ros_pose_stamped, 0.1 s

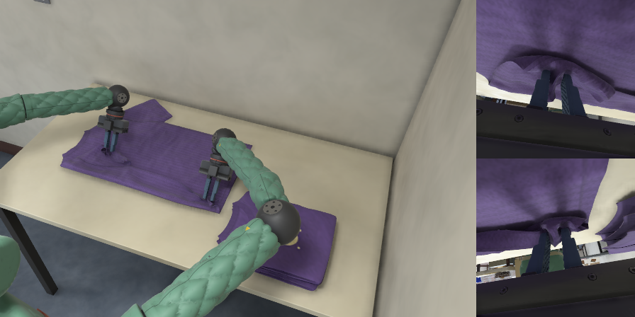R 778 -176 35, -71 -4 -71, 5 -100 0, 18. L 840 294 35, -57 -3 -82, 6 -100 0, 18. Base. Camera -82 -619 1192, 66 26 -71, 39 -92 3
right_pose: {position: {x: 0.7775, y: -0.1760, z: 0.0350}, orientation: {x: 0.923, y: 0.025, z: -0.383, w: 0.011}}
right_gripper: {position: 0.0177}
left_pose: {position: {x: 0.8404, y: 0.2936, z: 0.0353}, orientation: {x: 0.953, y: 0.027, z: -0.301, w: 0.010}}
left_gripper: {position: 0.0177}
base: {forward: 0.0000, left: 0.0000, turn_left: 0.000}

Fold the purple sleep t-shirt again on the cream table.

right_pose: {position: {x: 0.7935, y: -0.1749, z: 0.0367}, orientation: {x: 0.923, y: 0.025, z: -0.383, w: 0.011}}
left_pose: {position: {x: 0.8564, y: 0.2944, z: 0.0369}, orientation: {x: 0.953, y: 0.027, z: -0.301, w: 0.009}}
